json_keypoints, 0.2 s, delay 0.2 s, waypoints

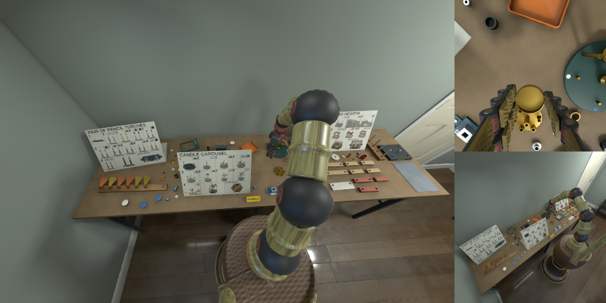R 513 -341 127, -2 2 -100, 52 -85 -3, 40. Base. Camera 48 159 938, 57 -22 -79, -36 -93 0
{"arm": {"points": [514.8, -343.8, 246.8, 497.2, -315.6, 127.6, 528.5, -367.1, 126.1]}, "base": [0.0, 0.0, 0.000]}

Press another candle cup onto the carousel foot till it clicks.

{"arm": {"points": [543.9, -386.6, 244.8, 523.7, -369.2, 125.0, 562.3, -403.1, 124.6]}, "base": [0.5, -0.2, 0.000]}
